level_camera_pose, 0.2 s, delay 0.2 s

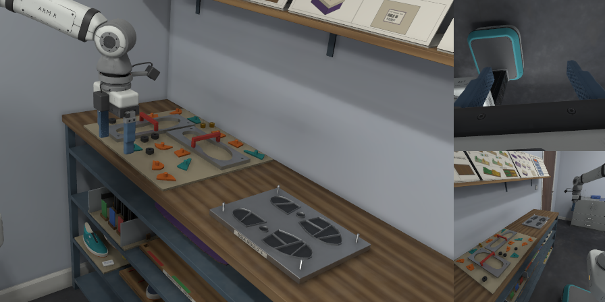R -205 456 1031, 0 100 0, 67 0 -75, 94. Base. Camera 763, 4 41 91, 100 -9 0
R449614508500600500567500425094 B500500500

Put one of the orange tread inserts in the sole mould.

R450632526500600500562500422036
